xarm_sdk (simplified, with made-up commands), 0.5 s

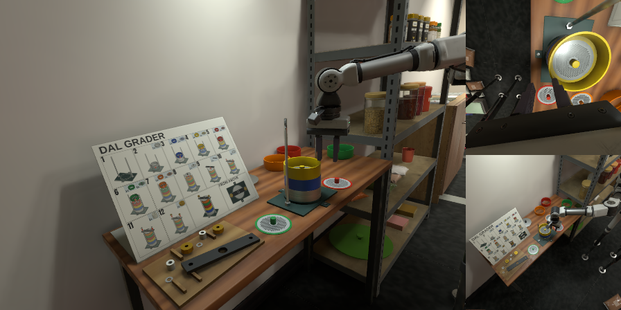R 452 591 141, 0 -2 -100, 95 30 0, 34. Base. Camera 74 1286 407, 73 -62 -30, -67 -74 -9
arm.set_servo_cartesian([452.3, 590.6, 140.8, -179.9, 1.2, 107.3])
arm.set_gripper_position(264)
base.move(0.0, 0.0, 0.0)

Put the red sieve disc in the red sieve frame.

arm.set_servo_cartesian([439.9, 494.6, 85.5, -180.1, 7.7, 124.6])
